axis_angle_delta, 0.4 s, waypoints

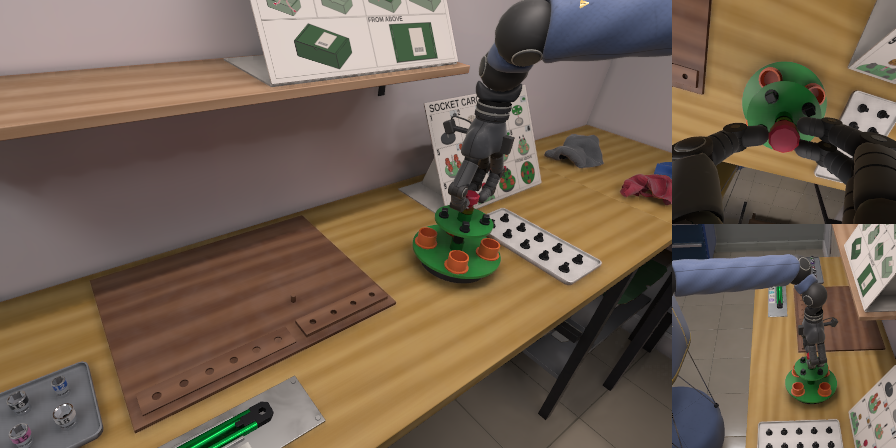R 757 -286 156, -1 0 -100, 32 -95 -1, 31, tips 0 -29 159, 15 24 160, -15 24 160. Base. Camera 262 327 574, 71 -43 -55, -48 -87 6

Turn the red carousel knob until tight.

position: 0.1 -0.1 -0.1; rotation: 0.00 0.00 -1.00 35.4; gripper: 2.9; thumb: 0.0 -0.2 0.0; index: 0.0 -0.2 0.0; middle: 0.0 -0.7 0.0
base: 0.0 0.0 0.0
